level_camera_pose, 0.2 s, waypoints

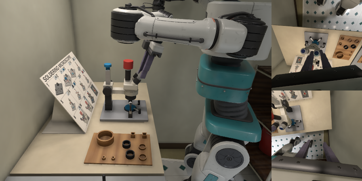R 122 217 1082, 0 100 -1, 24 1 97, 58. L 39 304 816, -29 95 9, 22 15 -96, 28. Base. Camera 535, 1 43 90, 100 -3 0
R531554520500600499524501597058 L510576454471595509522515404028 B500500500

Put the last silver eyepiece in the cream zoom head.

R531554520500600499525501597058 L508578454471595508523515404000
